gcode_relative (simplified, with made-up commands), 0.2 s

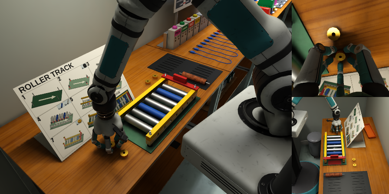R 446 265 16, 0 0 -100, 83 56 0, 42, tips 0 -29 147, 27 -9 147, 17 23 146, -17 24 146, -28 -9 147. Base. Camera -41 501 662, 60 -50 -63, -65 -76 -1

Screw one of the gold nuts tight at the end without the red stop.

G91 G1 X0.0 Y-0.6 Z-4.3
